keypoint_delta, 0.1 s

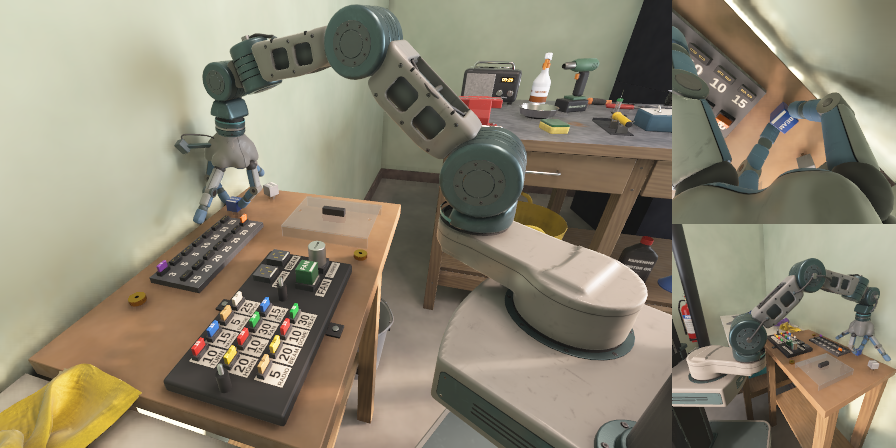R -243 348 729, -13 99 4, 31 0 95, 160, tips 0 -126 136, 21 0 156, 0 127 135, -21 0 156. Base. Camera 387, -1 50 87, 100 2 0

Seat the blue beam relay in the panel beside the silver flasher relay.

R500491499t500500500i483500491m500500500r518500491 B500500500
